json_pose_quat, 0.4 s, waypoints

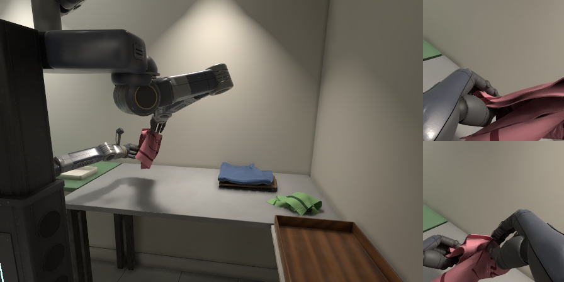R 583 -40 1051, 30 40 -87, 88 24 41, 0, tips 14 45 121, 18 60 125, 5 59 126, -13 53 121, -28 55 110. L 610 15 940, 62 -73 -30, -77 -64 -2, 0, tips 19 -48 120, 22 -60 126, 4 -48 123, -13 -49 122, -27 -51 110. Base. Camera -549 -515 1259, 97 14 -21, 15 -99 2
{"right": {"position": [0.583, -0.040, 1.051], "rotation": [0.004, 0.562, 0.786, 0.257], "gripper": 0.000, "thumb": [0.014, 0.045, 0.121], "index": [0.018, 0.060, 0.125], "middle": [0.005, 0.059, 0.126], "ring": [-0.013, 0.053, 0.121], "little": [-0.028, 0.055, 0.110]}, "left": {"position": [0.610, 0.015, 0.940], "rotation": [0.241, 0.729, -0.348, 0.538], "gripper": 0.000, "thumb": [0.019, -0.048, 0.120], "index": [0.022, -0.060, 0.126], "middle": [0.004, -0.048, 0.123], "ring": [-0.013, -0.049, 0.122], "little": [-0.027, -0.051, 0.110]}, "base": [0.000, 0.000, 0.000]}

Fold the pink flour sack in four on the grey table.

{"right": {"position": [0.565, -0.042, 1.059], "rotation": [0.031, 0.555, 0.789, 0.260], "thumb": [0.020, 0.071, 0.107], "index": [0.020, 0.039, 0.116], "middle": [0.005, 0.047, 0.120]}, "left": {"position": [0.611, 0.026, 0.968], "rotation": [0.218, 0.694, -0.405, 0.554], "thumb": [0.020, -0.071, 0.107], "index": [0.020, -0.036, 0.116], "middle": [0.005, -0.044, 0.120], "little": [-0.027, -0.052, 0.110]}}
